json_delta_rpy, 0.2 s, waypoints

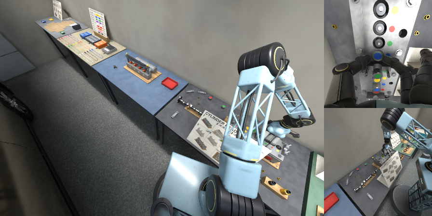R 570 -355 129, 1 0 -100, -93 36 -1, 29, tips 0 -31 174, 30 115 164, 0 22 175, -30 115 164. Base. Camera 8 228 938, 54 20 -82, 35 -94 0

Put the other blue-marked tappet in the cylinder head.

{"arm": {"position": {"x": 2.1, "y": 3.0, "z": 33.8}, "rotation": {"roll": 0.1, "pitch": 0.2, "yaw": 0.0}, "grip": 0.21, "thumb": {"thumb_x": 0.0, "thumb_y": -1.8, "thumb_z": 0.6}, "index": {"index_x": 0.0, "index_y": 3.5, "index_z": -2.0}, "middle": {"middle_x": 0.0, "middle_y": 4.8, "middle_z": 1.2}, "ring": {"ring_x": 0.0, "ring_y": 3.0, "ring_z": -1.5}}, "base": {"forward": -0.1, "left": 0.0, "turn_left": 0.0}}
